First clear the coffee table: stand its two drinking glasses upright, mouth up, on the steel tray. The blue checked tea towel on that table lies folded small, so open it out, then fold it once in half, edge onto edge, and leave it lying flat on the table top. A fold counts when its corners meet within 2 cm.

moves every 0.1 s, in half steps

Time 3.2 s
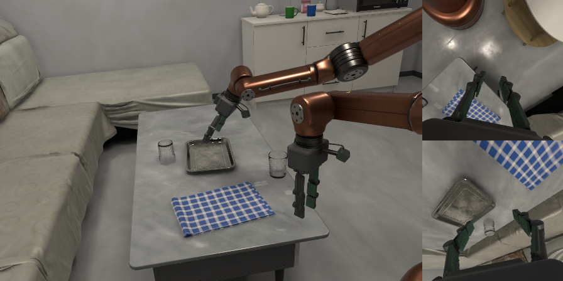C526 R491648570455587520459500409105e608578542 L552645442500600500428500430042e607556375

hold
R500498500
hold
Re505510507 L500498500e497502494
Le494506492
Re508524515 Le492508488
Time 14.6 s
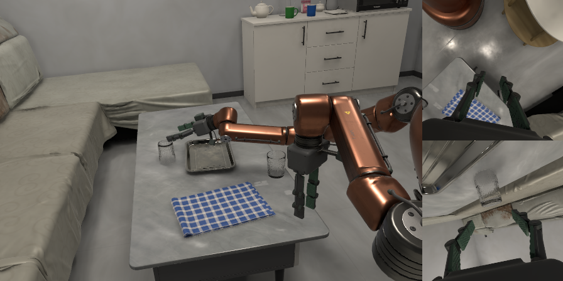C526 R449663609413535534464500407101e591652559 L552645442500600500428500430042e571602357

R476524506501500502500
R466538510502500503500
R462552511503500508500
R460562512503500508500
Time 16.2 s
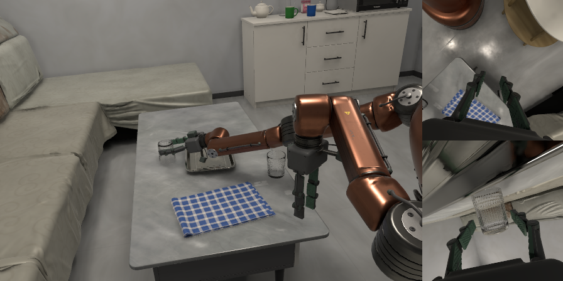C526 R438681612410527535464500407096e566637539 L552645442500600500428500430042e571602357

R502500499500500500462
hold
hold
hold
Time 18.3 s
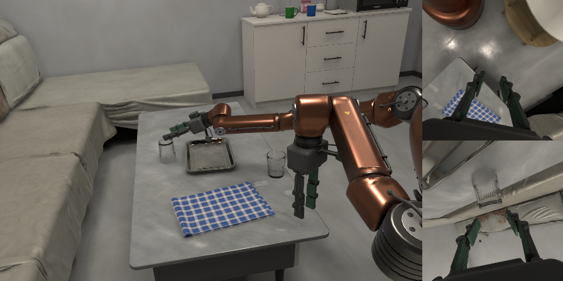C526 R443665615411539526472501404071e584637563 L552645442500600500428500430042e571602357

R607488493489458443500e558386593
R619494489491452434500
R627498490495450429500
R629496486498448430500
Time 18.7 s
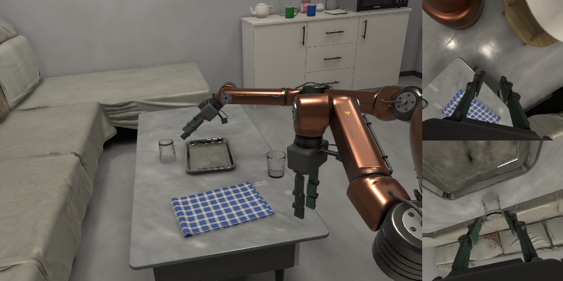C526 R463664614429570502500502400060e593620576 L552645442500600500428500430042e571602357

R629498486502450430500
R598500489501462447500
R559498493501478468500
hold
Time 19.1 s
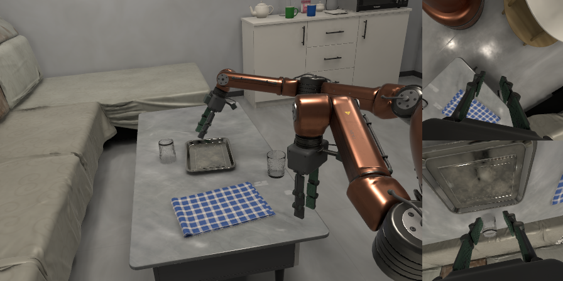C526 R478663612451587491520501402058e588611574 L552645442500600500428500430042e571602357

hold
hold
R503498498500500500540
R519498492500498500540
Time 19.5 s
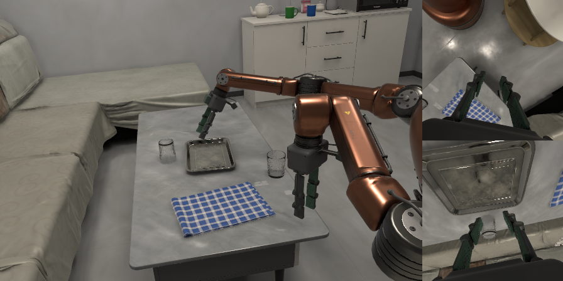C526 R478664612452587490520500402058e588611574 L552645442500600500428500430042e571602358

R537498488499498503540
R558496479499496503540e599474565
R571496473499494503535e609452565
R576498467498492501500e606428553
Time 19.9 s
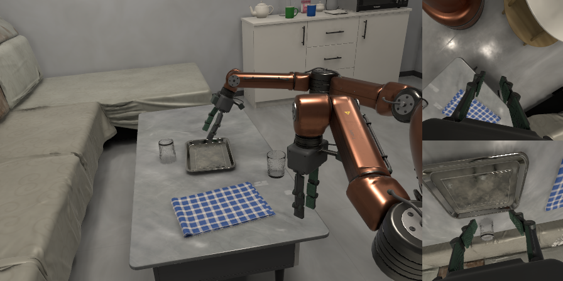C526 R487664609451586490522501402093e602608583 L552645442500600500428500430042e571602357

R566500469498492501500e583430537
R550500475
R536498482
R529500486497496499500
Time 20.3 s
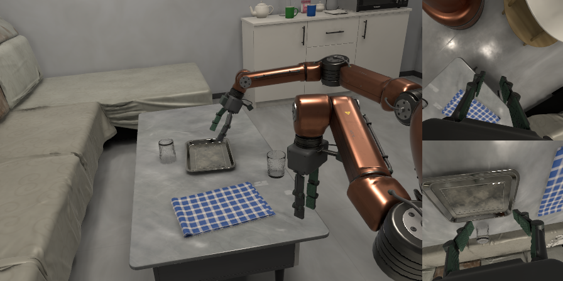C526 R495664605450586488524501403106e613597587 L552645442500600500428500430042e571602357

R528498489
R530496490
R528498489500498500500
R527500487500498500500e517452496
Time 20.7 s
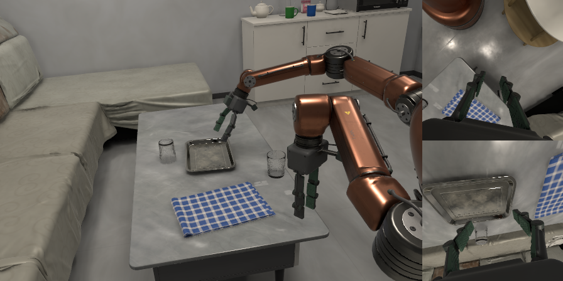C526 R499664604450586487525500403106e617589588 L552645442500600500428500430042e571602357

R526500485498496501500e518466498
R526502485
R526500485498496501500
R545502481500496500500
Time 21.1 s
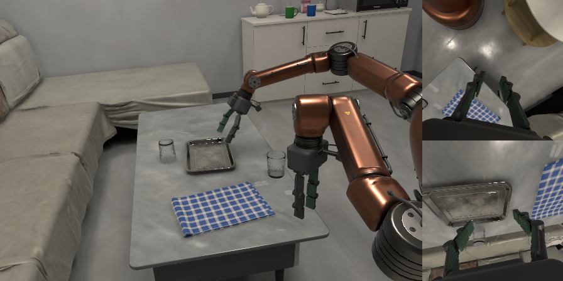C526 R504664601450586486528500404106e620586588 L552645442500600500428500430042e571602357

R573498469499494503500
R604498462499492503500
R625496455499490506500
R637494450499488506500
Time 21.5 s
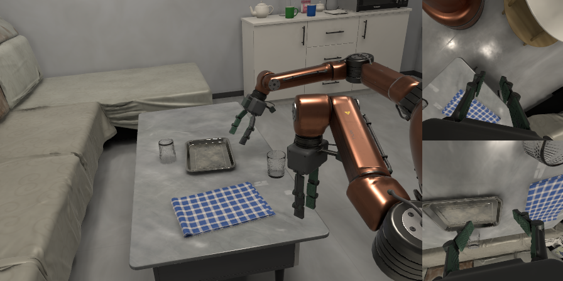C526 R520665595450585483532500405106e639598594 L552645442500600500428500430042e571602357

R642496444498488504500
R646498442498486504500e652548495
R646500439498486504500
R646502439498486504500
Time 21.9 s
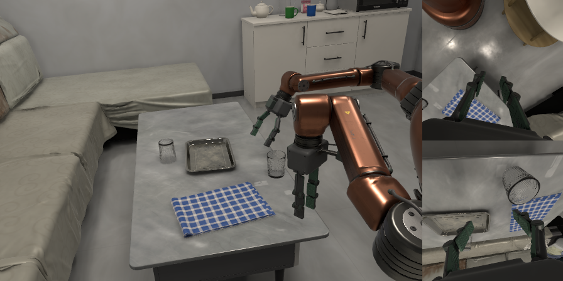C526 R544664586448583480538502407106e665608594 L552645442500600500428500430042e571602357

R638502441495486503500
R623504447497488502500
R598502456496490500500
R571502466
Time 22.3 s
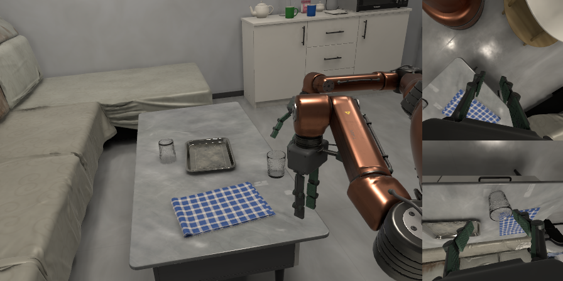C526 R564664578448582477543502410106e686613589 L552645442500600500428500430042e571602357

R538502478497494499500
R517502489497496499500
hold
hold
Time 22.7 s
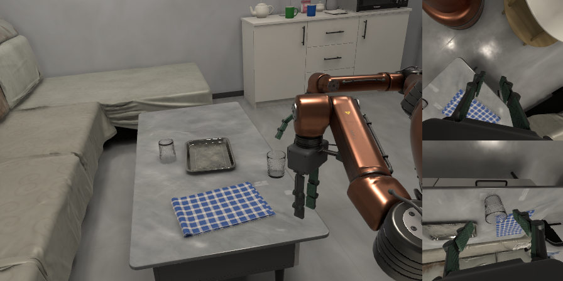C526 R567665577448582475544500410106e691614587 L552645442500600500428500430042e572602357

R500502496500500500496
R491516489500500500500
R479534483
R465554475
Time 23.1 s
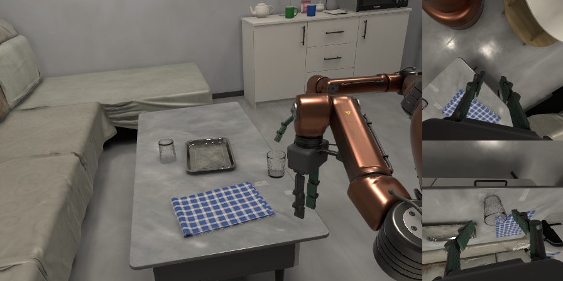C526 R565668575448582475545500410102e689614587 L552645442500600500428500430042e572602357

R454568470e455514515
R453572468e450514515
R455570472
R461560477
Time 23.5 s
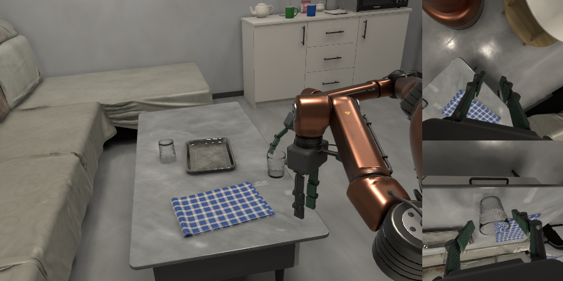C526 R557680570449582474545500411102e682617590 L552645442500600500428500430042e571602357

R470548483
R481532489
hold
hold
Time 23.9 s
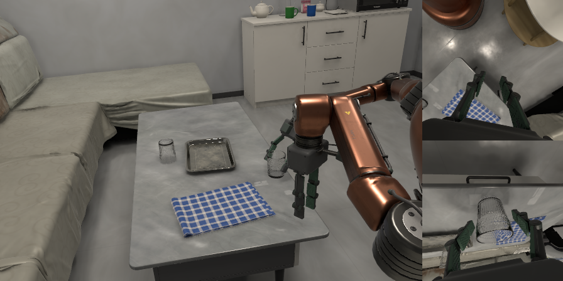C526 R554685568448582475545500411102e677619591 L552645442500600500428500430042e571602357

R500500500
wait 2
R500498500500500500460
R500498500500500500460
R500498500500500500460
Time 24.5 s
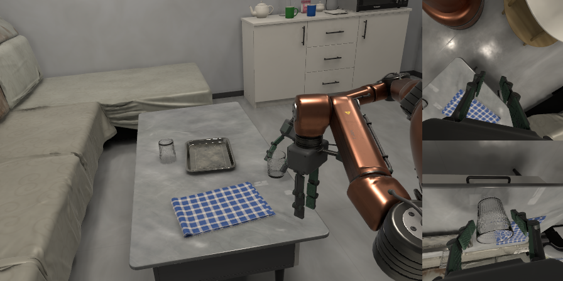C526 R554685568448582475545500410097e677619591 L552645442500600500428500430042e571602357

R502498499500500500465
hold
R502500499
hold
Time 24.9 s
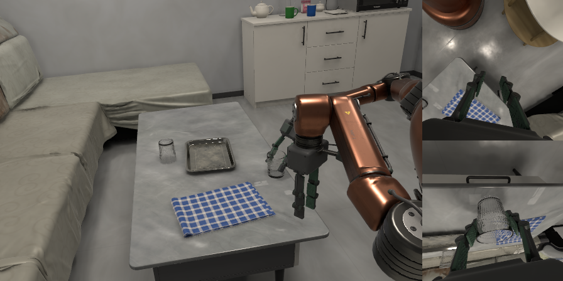C526 R554685568448582475545500410073e677619591 L552645442500600500428500430042e571602357

hold
hold
hold
R500488500
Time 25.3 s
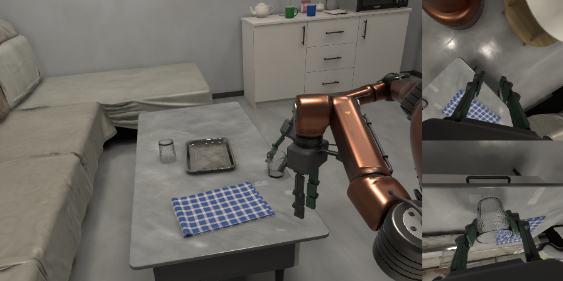C526 R554685568448582475545500410073e677619591 L552645442500600500428500430042e571602357

R500470500500502500500
R497442502500504500500
R493416507500508500500
R476410525500516500500
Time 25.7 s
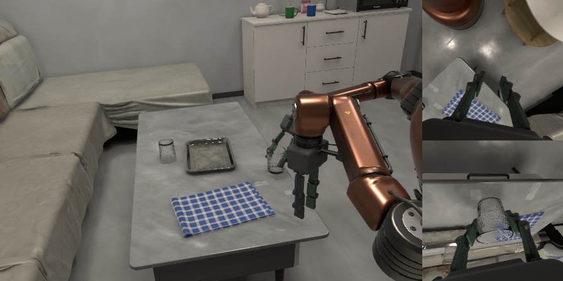C526 R554680569448582475543500410073e677617591 L552645442500600500428500430042e571602357

R450420551500526500500
R422444579500536500500
R402470599501544502500
R392486610501548502500
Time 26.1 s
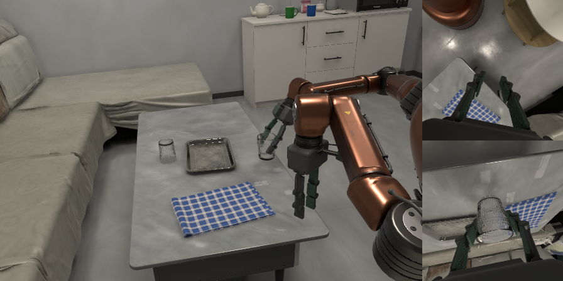C526 R543668579445582485526500404073e669613593 L552645442500600500428500430042e571602357

R389496615501550502500e402478514
R390498617501550502500e398474511
R390500617501550502500e392466506
R390498617501548502500
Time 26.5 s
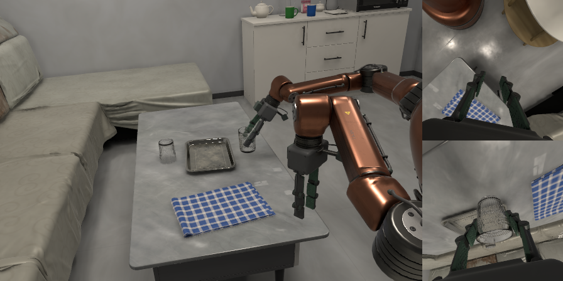C526 R527668596443582498502499400073e652609595 L552645442500600500428500430042e571602357

R388500618503548501500
R399498606503544501500
R421494587504536502500
R442492566504528502500
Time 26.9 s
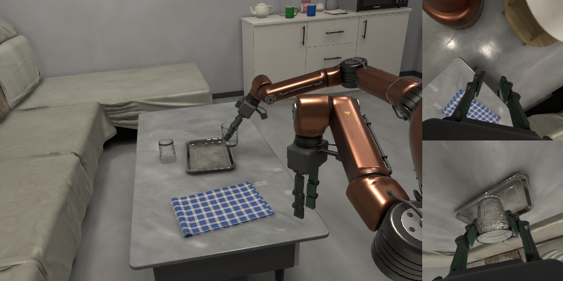C526 R508668615445583514474499403073e632601593 L552645442500600500428500430042e571603357

R454496554504522502500
R458498549503520501500
R458498549501520502500
R459500550501520502500e445534485 Le502500499
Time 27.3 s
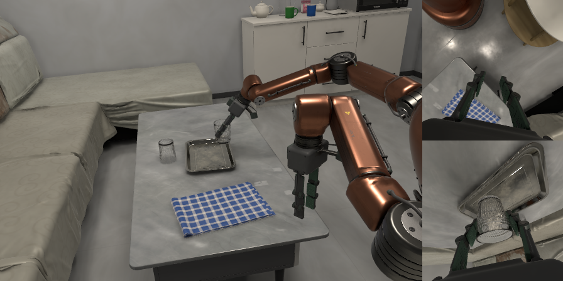C526 R500668624447582521463500407073e621596590 L552645442500600500428500430042e571603357

R459504548501520502500e449572488
R457510544500520500500e445594481
R457518540500520500500e438592474
R462540534500518500500e437588469
